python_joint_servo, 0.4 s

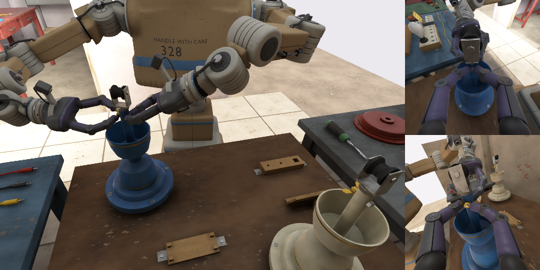R joints 56 57 -53 91 -34 49 164, 449 -172 980, 11 99 -5, 95 -12 -30, 10, tips 0 -25 148, 0 2 141. L joints 93 2 -77 57 -53 34 147, 448 -130 986, -17 -86 -49, -98 19 0, 5, tips 0 10 146, 0 -11 147. Torso joints 394. Base. Camera 889 9 1263, -79 3 -61, 4 100 1
right.servo_j([0.985, 0.993, -0.927, 1.593, -0.590, 0.859, 2.855])
right.gripper.move(0.010)
right.move_thumb(0.000, -0.025, 0.148)
right.move_index(0.000, 0.002, 0.141)
left.servo_j([1.626, 0.031, -1.347, 0.996, -0.923, 0.587, 2.568])
left.gripper.move(0.005)
left.move_thumb(0.000, 0.010, 0.146)
left.move_index(0.000, -0.011, 0.147)
torso.move(0.394)
base.move(0.000, 0.000, 0.000)

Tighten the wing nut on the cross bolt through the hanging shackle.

right.servo_j([0.970, 0.988, -0.913, 1.591, -0.593, 0.863, 2.894])
right.gripper.move(0.000)
right.move_thumb(0.000, -0.020, 0.146)
right.move_index(0.000, -0.004, 0.138)
left.servo_j([1.625, 0.032, -1.346, 0.999, -0.922, 0.584, 2.568])
left.gripper.move(0.000)
left.move_thumb(0.000, 0.000, 0.142)
left.move_index(0.000, 0.008, 0.138)
